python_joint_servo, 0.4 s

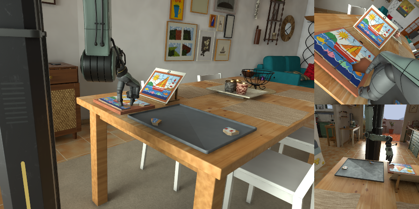R joints -73 -3 101 -22 -75 47, 256 407 55, -8 -3 -100, 88 46 -9, 31, tips 19 21 148, 19 91 150, 8 52 89, -13 48 79. Torso joints 739. Base. Camera -23 -691 371, 36 89 -27, 93 -36 5
arm.servo_j([-1.274, -0.058, 1.756, -0.391, -1.305, 0.827])
arm.gripper.move(0.031)
arm.move_thumb(0.019, 0.021, 0.148)
arm.move_index(0.019, 0.091, 0.150)
arm.move_middle(0.008, 0.052, 0.089)
arm.move_ring(-0.013, 0.048, 0.079)
torso.move(0.739)
base.move(0.000, 0.000, 0.000)

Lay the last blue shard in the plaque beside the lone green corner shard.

arm.servo_j([-1.203, -0.143, 1.861, -0.526, -1.457, 1.116])
arm.move_ring(-0.013, 0.048, 0.080)
